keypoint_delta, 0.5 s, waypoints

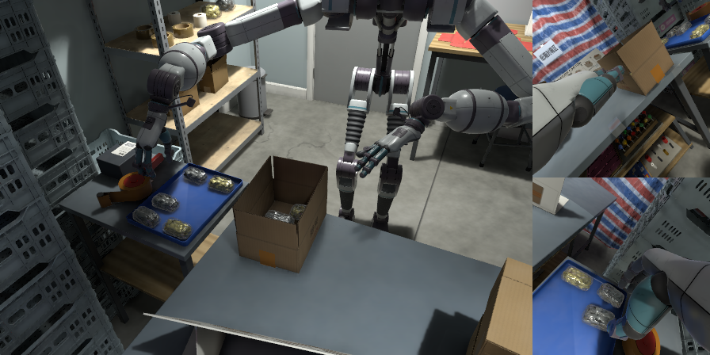R -380 739 1030, 0 100 0, -51 0 -86, 66, tips 21 14 153, 30 101 154, 6 101 155. L 330 814 1031, -24 94 -26, 72 35 60, 35, tips 72 -128 92, 38 -177 120, 6 -189 126. Base. Camera 913, -3 62 79, 100 5 0

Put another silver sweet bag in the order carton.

R486605499499501505499501495t500500500m500499500 L500499500497499497504503502t500500500i500500500m500500500 B500500500
